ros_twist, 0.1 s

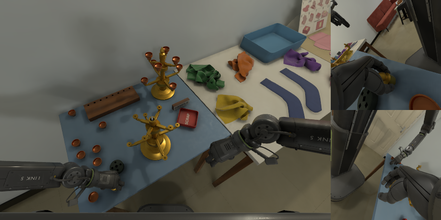R 293 -181 182, 0 0 -100, -26 97 0, 20, tips 13 23 105, 20 56 105, 5 56 106, -8 34 55, -18 33 50. L 238 211 19, 0 0 -100, -3 100 0, 24, tips 13 -20 105, 20 -56 105, 5 -57 106, -8 -34 55, -18 -33 50. Base. Head 0 54. Camera 125 0 730, 58 0 -81, 0 -100 0

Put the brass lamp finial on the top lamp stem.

right_twist: {linear: {x: 0.000, y: 0.000, z: 0.000}, angular: {x: 0.00, y: 0.00, z: 0.00}}
right_gripper: {position: 0.021}
right_thumb: {thumb_x: 0.000, thumb_y: 0.000, thumb_z: 0.000}
right_index: {index_x: 0.000, index_y: 0.000, index_z: 0.000}
right_middle: {middle_x: 0.000, middle_y: 0.000, middle_z: 0.000}
right_ring: {ring_x: 0.000, ring_y: 0.000, ring_z: 0.000}
right_little: {little_x: 0.000, little_y: 0.000, little_z: 0.000}
left_twist: {linear: {x: 0.000, y: 0.000, z: 0.000}, angular: {x: 0.00, y: 0.00, z: 0.00}}
left_gripper: {position: 0.008}
left_thumb: {thumb_x: 0.000, thumb_y: 0.000, thumb_z: 0.000}
left_index: {index_x: -0.001, index_y: 0.011, index_z: -0.008}
left_middle: {middle_x: 0.000, middle_y: 0.000, middle_z: 0.000}
left_ring: {ring_x: 0.000, ring_y: 0.000, ring_z: 0.000}
left_little: {little_x: 0.000, little_y: 0.000, little_z: 0.000}
cmd_vel: {linear: {x: 0.000, y: 0.000}, angular: {z: 0.00}}
head: {pan: 0.00, tilt: 0.00}
